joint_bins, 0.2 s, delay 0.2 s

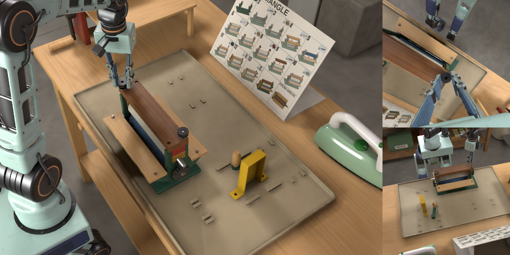R joints -30 6 1 111 0 62 165, 370 212 226, 0 1 -100, -73 68 0, 27. Torso joints 368. Base. Camera -9 -695 1112, 37 55 -75, 83 -56 0

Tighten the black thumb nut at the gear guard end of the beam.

128 128 128 128 128 128 122 39 128 128 128 128
